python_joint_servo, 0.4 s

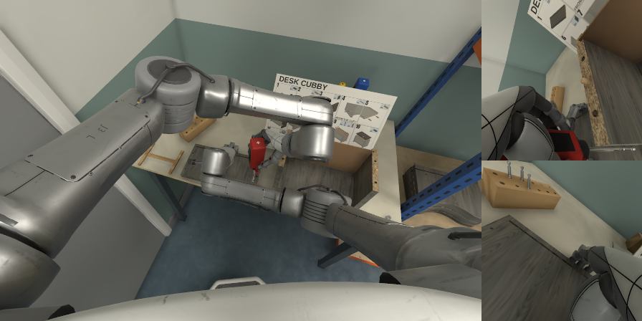R joints 34 6 -65 70 -3 -78 92, 609 17 806, -2 1 -100, 94 -35 -3, 104, tips 6 -38 116, 25 137 117, 7 136 118, -11 136 115. L joints 85 -2 -92 70 -129 103 -93, 522 -101 987, -7 53 -85, -99 -11 1, 36, tips 14 -22 134, 26 -73 135, 8 -75 135, -10 -75 131. Torso joints 887. Base. Head -5 56. Camera 127 -7 1574, 56 -5 -83, -9 -100 0
right.servo_j([0.590, 0.098, -1.126, 1.225, -0.058, -1.367, 1.603])
right.gripper.move(0.104)
right.move_thumb(0.006, -0.038, 0.116)
right.move_index(0.025, 0.137, 0.117)
right.move_middle(0.007, 0.136, 0.118)
right.move_ring(-0.011, 0.136, 0.115)
left.servo_j([1.481, -0.040, -1.607, 1.215, -2.249, 1.805, -1.630])
left.gripper.move(0.036)
left.move_thumb(0.014, -0.022, 0.134)
left.move_index(0.026, -0.073, 0.135)
left.move_middle(0.008, -0.075, 0.135)
left.move_ring(-0.010, -0.075, 0.131)
torso.move(0.887)
base.move(0.000, 0.000, 0.000)
head.move(-0.089, 0.976)

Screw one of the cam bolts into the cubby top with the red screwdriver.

right.servo_j([0.587, 0.097, -1.133, 1.218, -0.071, -1.362, 1.614])
right.move_thumb(0.005, -0.030, 0.121)
right.move_index(0.025, 0.136, 0.118)
right.move_middle(0.006, 0.134, 0.119)
right.move_ring(-0.011, 0.134, 0.116)
left.servo_j([1.479, 0.035, -1.584, 1.308, -2.237, 1.775, -1.597])
left.gripper.move(0.020)
left.move_thumb(0.015, -0.063, 0.120)
left.move_index(0.023, -0.050, 0.127)
left.move_middle(0.007, -0.063, 0.131)
left.move_ring(-0.010, -0.070, 0.130)
